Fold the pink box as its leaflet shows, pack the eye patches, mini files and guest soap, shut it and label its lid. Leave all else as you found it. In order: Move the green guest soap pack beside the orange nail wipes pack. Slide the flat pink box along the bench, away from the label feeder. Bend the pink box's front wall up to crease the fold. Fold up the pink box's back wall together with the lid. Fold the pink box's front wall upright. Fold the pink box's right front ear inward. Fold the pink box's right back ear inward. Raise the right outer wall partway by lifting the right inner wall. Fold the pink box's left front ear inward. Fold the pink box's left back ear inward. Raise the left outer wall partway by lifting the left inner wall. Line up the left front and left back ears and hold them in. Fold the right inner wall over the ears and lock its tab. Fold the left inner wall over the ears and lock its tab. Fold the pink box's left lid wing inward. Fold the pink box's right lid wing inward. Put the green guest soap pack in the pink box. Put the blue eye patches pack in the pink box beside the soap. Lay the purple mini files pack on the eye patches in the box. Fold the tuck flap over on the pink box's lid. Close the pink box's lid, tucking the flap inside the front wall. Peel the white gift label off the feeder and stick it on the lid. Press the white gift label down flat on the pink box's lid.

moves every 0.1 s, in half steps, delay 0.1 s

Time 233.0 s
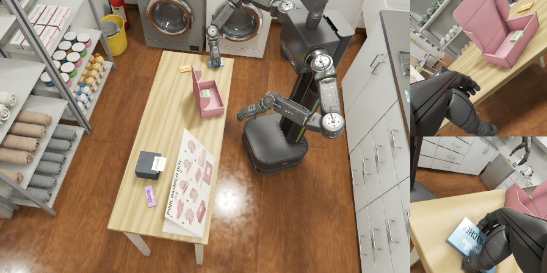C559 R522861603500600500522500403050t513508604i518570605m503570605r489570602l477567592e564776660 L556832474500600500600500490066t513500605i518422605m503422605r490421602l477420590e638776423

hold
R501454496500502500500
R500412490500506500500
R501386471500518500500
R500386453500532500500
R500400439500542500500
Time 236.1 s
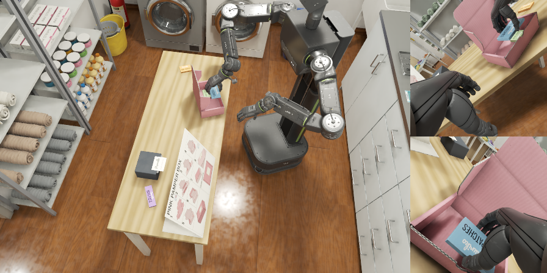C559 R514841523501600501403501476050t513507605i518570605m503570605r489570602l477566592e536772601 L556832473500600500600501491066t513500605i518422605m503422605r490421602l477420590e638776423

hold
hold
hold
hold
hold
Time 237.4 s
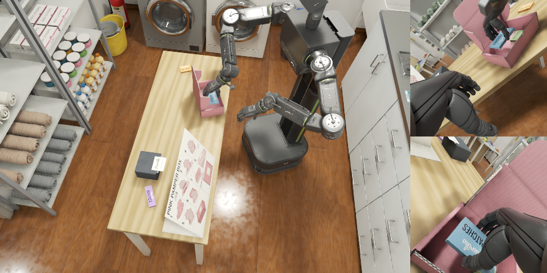C559 R511842516500600500403500476050t513507605i518570605m503570605r489570602l477566592e537773595 L556832473500600500600501490066t513500605i518422605m503422605r490421602l477420590e638776423

R494556501
R490578500
R490578500
R494564501e508534485
R498550502
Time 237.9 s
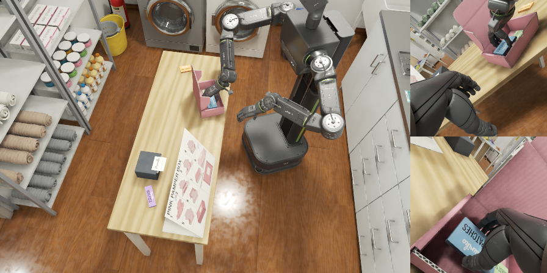C559 R510853516500600500403501476050t513507605i518570605m503570605r489570602l477566592e538779593 L556832473500600500600501491066t513500605i518422605m503422605r490421602l477420590e638776423

R502536502
R503530504
hold
R500508502
R500502502
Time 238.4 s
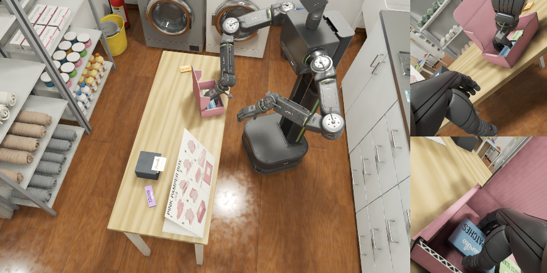C559 R510860516500600500403500476050t513507605i518570605m503570605r489570602l477566592e539784591 L556832473500600500600501490066t513500605i518422605m503422605r490421602l477420590e638776423

hold
Ri499492500m501496500r501497499
hold
hold
hold
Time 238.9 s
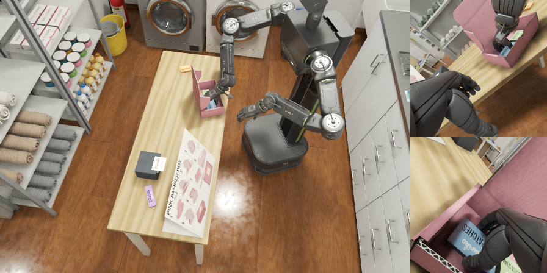C559 R510860516500600500403500476050t513507605i517570605m504570605r490569602l477566592e539784591 L556832473500600500600501490066t513500605i518422605m503422605r490421602l477420590e638776423

hold
L501498504
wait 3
Rt500511499i500494499m500497499r500498500
Rt500504500i500498500m500499500r500499500
Rt500499500i500501500m500501500r500501500l500501500
Rt500499500i500502500m500502500r500502500l500502500
Rt500499500i500502500m500502500r500502500l500503500
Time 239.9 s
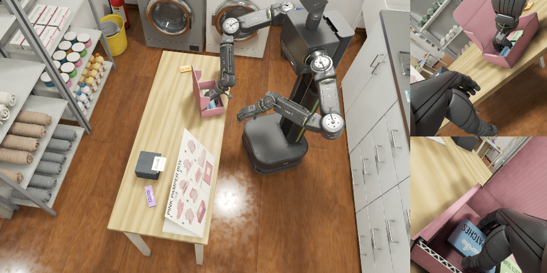C559 R510860516500600500403500476052t513506604i517570605m504570605r490570602l477566592e539784591 L556832473499600500600501490066t513500605i518422605m503422605r490421602l477420590e638776423

Rt500498500i500502500m500503500r500503500l500503500
Rt500495500i500505500m500506500r500507500l500506500
Ri500506500m500506500r500507500l500511498
hold
hold
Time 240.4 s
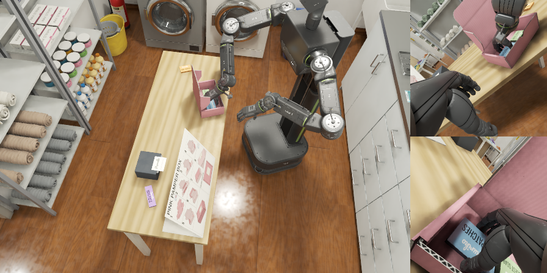C559 R510860516500600500403500476063t513501605i518576605m504577605r490577602l476576591e539784591 L556832473500600500600501490066t513500605i518422605m503422605r490421602l477420590e638776423

hold
hold
R503456504 L513500484t500496500i500504500m500504500r500505500l500504501
R504412510 L527500465500502500500t500489501i500506501m500503500
R510380521e485426541 L538502449500504500500t500499500i500502500m500501500r500502500l500501500
R521378539e487424553 L543502442t500496500i500503500m500502500r500501500l500500501
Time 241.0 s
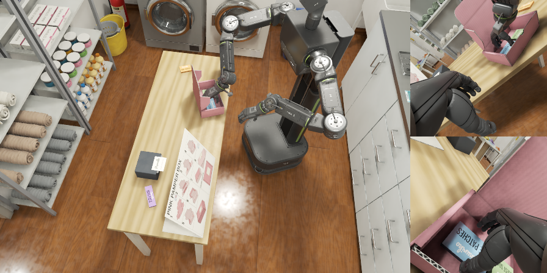C559 R510853517500600500403500476065t513500604i518578605m504578605r490579602l477580590e538781592 L558832470500600501599500490056t513494605i518426606m503424605r490425602l477424591e640775423

R536402567e490428575 L543502440498504500500t501481498i500510499m500506499
R548430593 L542502438t500498500i500501500m500501500
R552456617500494498500e506436605 L541502440500504500500t500506500i500496500m500499500
R550470629500490498500 L541502440500504500500i500494500
R543478637502482498500 L542502438500504500500
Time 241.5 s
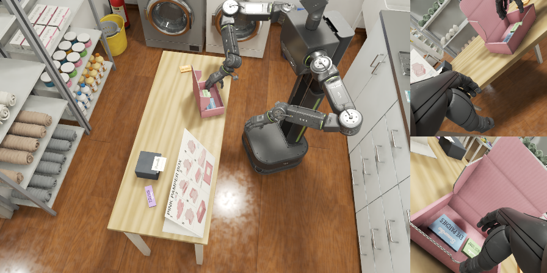C559 R517837531499600499403499475066t513500604i518578605m504578605r490579602l477580590e536768607 L566833458500600501599500487052t513492605i518427606m503426605r490425602l477424591e654770424

R536484640502478498500 L542502438
R530486643502474500500 L542502438498504500500
R526488644502472500500 L542502438
R526488644500470500500 L542502438498504500500
R526488644500470498500 L542502438
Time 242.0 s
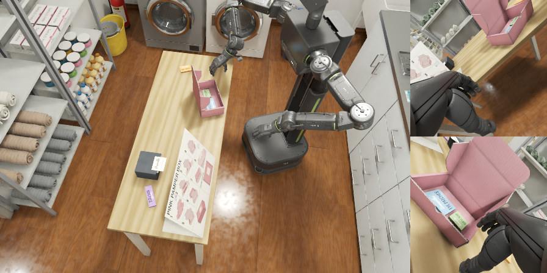C559 R523834559499600500408499460066t513500604i518578605m504578605r490579602l477580590e544763636 L574833446499600500599501484056t513495605i518426605m503426605r490425602l477424591e665763427

R526488642500472498500 L542502438500504500500e533484515
R525488634500474498500 L541502440e533490515
R518492596500480500500 L529502457e524492510
R511494555 Le513500506
hold
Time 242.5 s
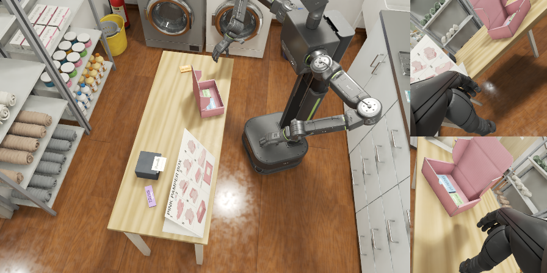C559 R527832584500600499417500444066t513500604i518578605m504578605r490579602l477580590e568764664 L582834435499600501598501482056t513495605i518426605m503426605r490425602l477424591e671759430

hold
hold
R502500502
hold
hold
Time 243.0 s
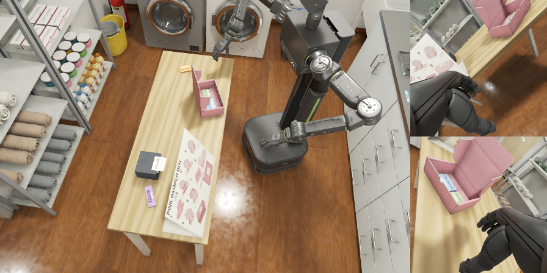C559 R527831585500600500418500443066t513500604i518578605m504578605r490579602l477580590e571765666 L582834434500600501598501482056t513495605i518426605m503426605r490425602l477424591e672759430

hold
R502500500
hold
R504500501
L502498502
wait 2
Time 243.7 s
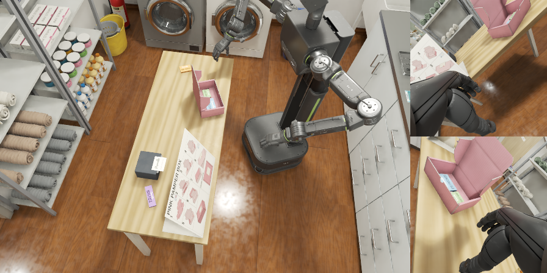C559 R527832585500600500418500443066t513500604i518578605m504578605r490579602l477580590e571765666 L582834434500600501598501482056t513495605i518426605m503426605r490425602l477424591e672759430

hold
B500502499
B501506498
B501511496
B502516495
B502521493
